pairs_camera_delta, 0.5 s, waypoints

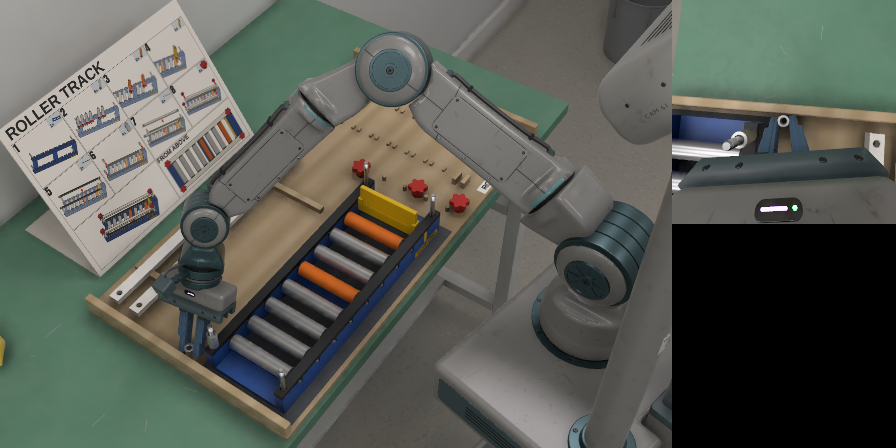R -225 190 1469, -16 89 43, -89 -31 32, 15. Base. Camera 2088, -4 -65 -76

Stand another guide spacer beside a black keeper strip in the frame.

position x=+41 y=-78 z=-66 rotation rx=+0.0 ry=-0.1 rz=+0.1 grip=-15 | base forward=+0 left=+0 turn_left=+0.0
